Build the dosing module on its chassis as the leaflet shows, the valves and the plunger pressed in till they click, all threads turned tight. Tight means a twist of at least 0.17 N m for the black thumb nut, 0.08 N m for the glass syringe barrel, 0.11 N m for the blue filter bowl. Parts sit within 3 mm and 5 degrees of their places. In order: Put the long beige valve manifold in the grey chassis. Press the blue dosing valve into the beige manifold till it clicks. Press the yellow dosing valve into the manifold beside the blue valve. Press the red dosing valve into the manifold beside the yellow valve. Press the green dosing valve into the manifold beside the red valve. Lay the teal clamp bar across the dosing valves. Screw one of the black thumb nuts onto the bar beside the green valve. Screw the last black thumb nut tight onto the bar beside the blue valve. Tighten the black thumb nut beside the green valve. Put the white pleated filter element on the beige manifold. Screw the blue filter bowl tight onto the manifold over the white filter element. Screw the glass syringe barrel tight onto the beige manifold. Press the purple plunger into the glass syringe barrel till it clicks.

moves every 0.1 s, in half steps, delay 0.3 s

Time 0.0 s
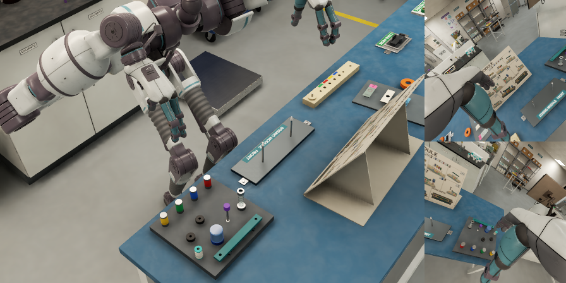C543 R455704490500600499558500419119t521486652i530630654m506630655e341710516 L560691568501600500442501581119t521514652i530370654m506370654e613678673

hold
B500499501
B498495502
B497490505
B495485507
B494480510
B492476512
B491472514
B490469515
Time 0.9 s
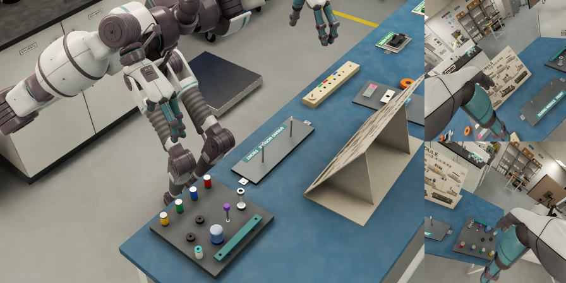C543 R453704488500600499560500420119t521486652i530630654m506630655e339710512 L557691569501600500440501580119t521514652i530370654m506370654e607679675

B489466517
B488463518
B488461519
B488460519
B488460520
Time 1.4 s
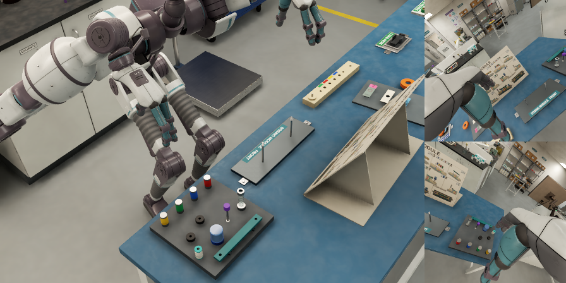C543 R447704484500600499564500423119t521486652i530630654m506630655e331710501 L547691570501600500436501577119t521514652i530370654m506370654e590679678

B487461520
B487462519
B488463518
B489465517
B490468516
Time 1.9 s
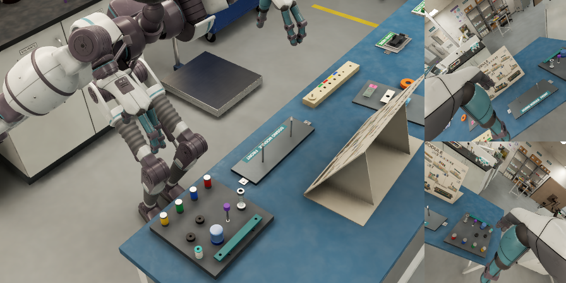C543 R439704478500600499569500428119t521486652i530630654m506630655e323710487 L533691570501600500431501572119t521514652i530370654m506370654e568679682

B491471514
B492475512
B494479510
B495484508
B496489506
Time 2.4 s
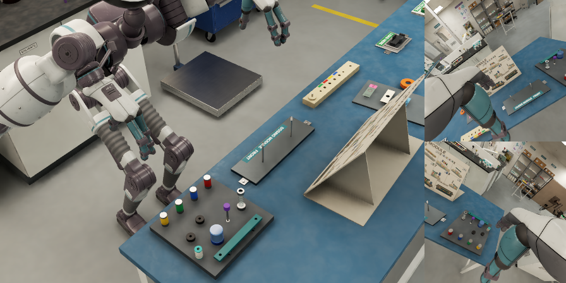C543 R433704472500600499573500432119t521486652i530630654m506630655e316710475 L521691570501600500427501568119t521514652i530370654m506370654e551679683

B498494503
hold
hold
hold
hold
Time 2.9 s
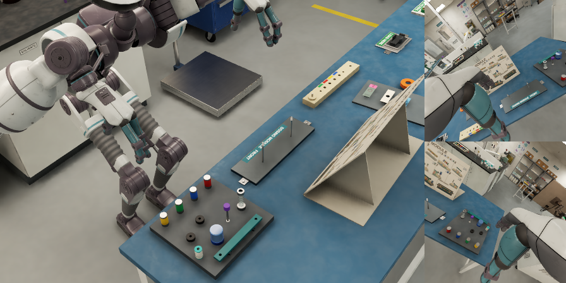C543 R431704470500600499575500433119t521486652i530630654m506630655e315710471 L517691569501600500426501567119t521514652i530370654m506370654e546678683

hold
hold
hold
Li502500500m501500500
Li503500500m502500500
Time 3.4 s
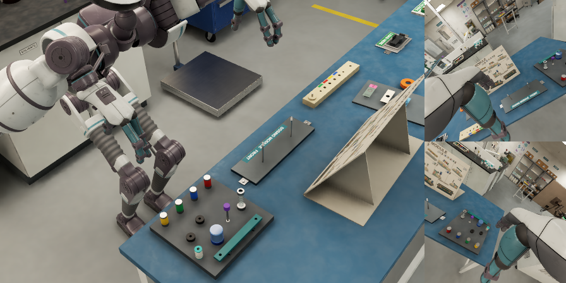C543 R431704470500600499574500433119t521486652i530630654m506630655e315710471 L517691569501600500426501567119t521514652i530370654m506370654e546679683

Li503500500m503500500
hold
hold
hold
hold
R498500488500502500500 L514500508t500499500i500504501m500502500
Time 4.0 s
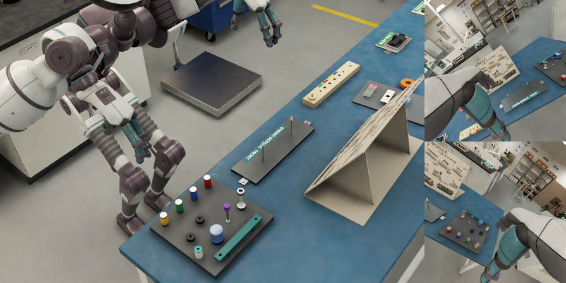C543 R431704470500600499574500433119t521486652i530630654m506630655e315710471 L517691569501600500426501567119t521514652i533371654m509370654e546679683

R495500476502506500500 L528500517t500495501i500508501m500505500
R491500458502512500500 L549500530t500492501i500510501m500508500
R488500446500516500500 L565500538t500490501i501511500m500510500
R484502429500520500500 L583500549t500490501i501510500m500511500e492538568
R482502417500522500500 L594502555t500489500i500510500m500511500e488540574
R481500411500524500500 L598506559500502500500t500489500i500510500m500511500e484540574
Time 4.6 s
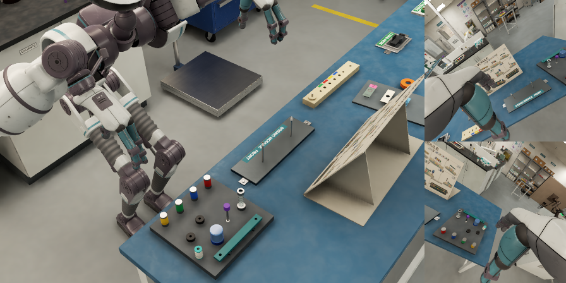C543 R429704462500600500569500428119t521486652i530630654m506630655e314711472 L526691575501600500426500567105t522506653i533382655m509378654e546683690

R481500409498524500500 L600512559t500489500i500504500m500511500e482538569
R481502409498524502500 L598520557t500496500i500504500m500505500e482542565
R481502409498524502500 L596528557500500500500t500496500i500503500m500505500e480540561
R481500411498524500500 L594538555t500497500e478538559
R481500413498524500500 L592544553t500501500i500499500m500501500
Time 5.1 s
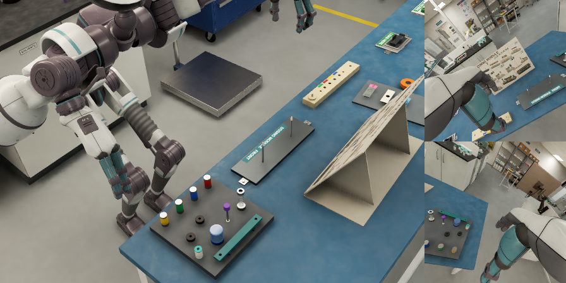C543 R424704440500600501553501415119t521486652i530630654m506630655e313711472 L551693589500600500426500568076t522491653i534394655m509394654e542693708

R482500423498522500500 L585556551t500491500i500504500m500505500
R488502436498518502500 L579566546t499500500i500501500m500501500
R491500452498512502500 L573576542t500495500i500502500m500503500
R493500466498510500500 L567586538t500502500i500499500m500498500
R495500478 L555594534498502500500
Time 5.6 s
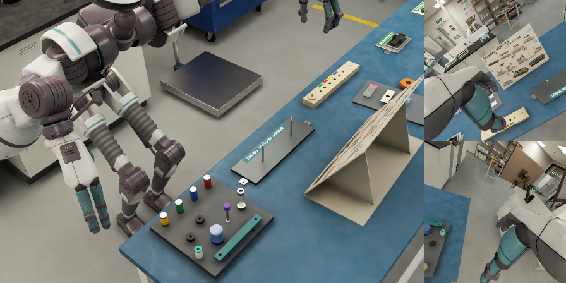C543 R420704420500600501536501407119t521486652i530630654m506630655e317711470 L573706603500600500427500568067t522485654i534398655m509399655e536703721

R496500488498504500500 L545600529
L537604523
L531610517
L524612513
L518610509
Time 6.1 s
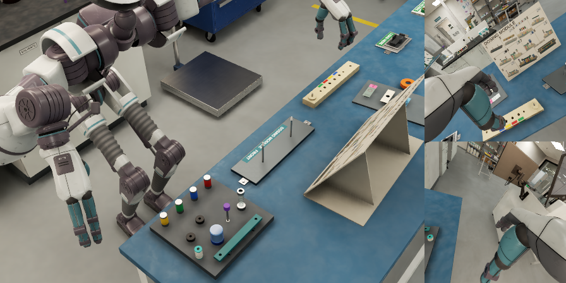C543 R419704414500600500531500405119t521486652i530630654m506630655e318712470 L588733611500600500427500569069t522487654i534397655m509397654e530711731

L512600506
L506588504
L502566502
L502548502
L502530500
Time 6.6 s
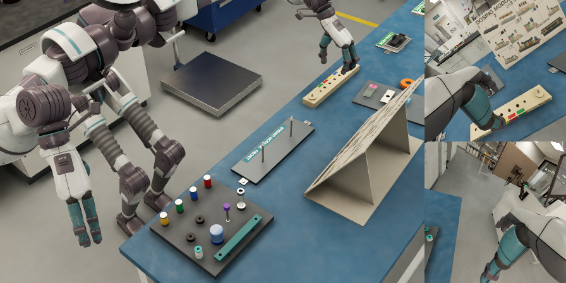C543 R419704414500600500531500405119t521486652i530630654m506630655e318712470 L592757613500600500427500569069t522487654i534397655m509397654e527715736

L500518500
L500506500
L500502500
hold
hold
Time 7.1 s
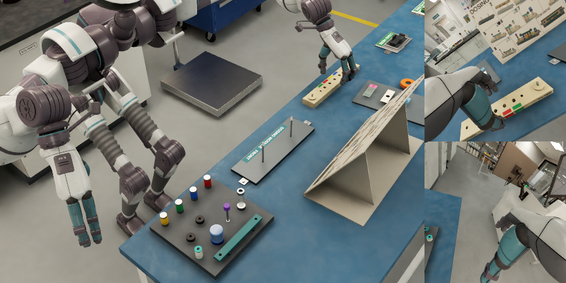C543 R419704414500600500531500405119t521486652i530630654m506630655e318712470 L592765613500600500427500569069t522487654i534397655m509397654e526716736

hold
L500512502
L498524504
L498530506
L498526506
L498520504
L498518502t500499500i500501500m500502500
L500514500t500495500i500505500m500505500
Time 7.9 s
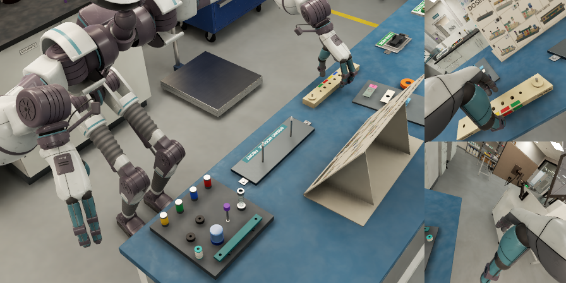C543 R419704414500600500531500405119t521486652i530630654m506630655e318712470 L592769614500600500427500569069t522487654i534397655m509397654e526717737

L500510500
Li500505500m500505500
Lt500496500i500505500m500505500
L500500500t500496500i500506500m500505500
Li500506500m500505500
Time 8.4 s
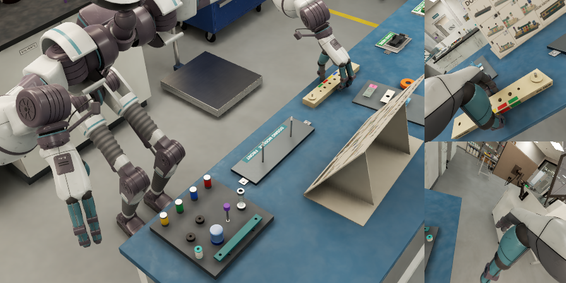C543 R419704414500600500531500405119t521486652i530630654m506630655e318712470 L591773614500600500427500569061t522483654i534401655m509401655e525717738

Lt500496500i500506500m500505500
Lt500496500i500506500m500505500
Lt500496500i500501500m500505500
Lt500494499i500504499m500502499
Lt501481496i499510497m500507497
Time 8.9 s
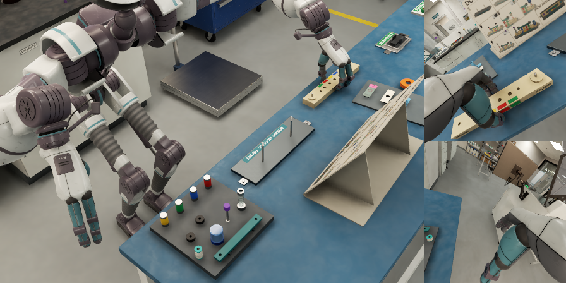C543 R419704414500600500531500405119t521486652i530630654m506630655e318712470 L591773614500600500427500569049t522478654i534409655m509408655e525717738

Lt502468492i498517496m500513495
Lt503465490i498518496m500516495
Lt503465490i498519496m499517495
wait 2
L500486500t503465490i498519495
L500470498
